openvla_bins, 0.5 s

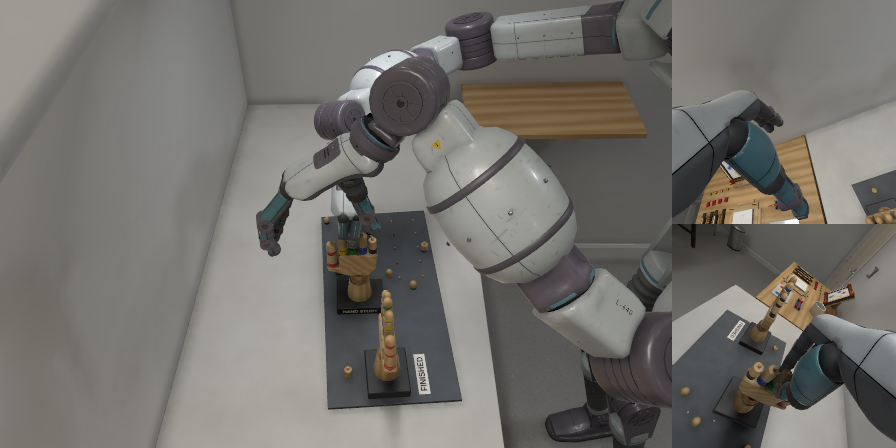R 34 27 1400, 4 73 68, -4 69 -73, 4, tips 21 41 153, 24 75 154, 9 55 78. L -19 9 921, 5 72 69, 99 -13 6, 119, tips 22 14 152, 30 -130 154, 6 -130 154. Base. Camera 1215, -5 -72 -69

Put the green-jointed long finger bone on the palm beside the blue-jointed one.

128 128 128 128 128 128 13 127 119 130 126 138 131 128 128 128 128 128 128 128 128 128 255 128 128 128 128 128 128 128 128 128 128 128 128
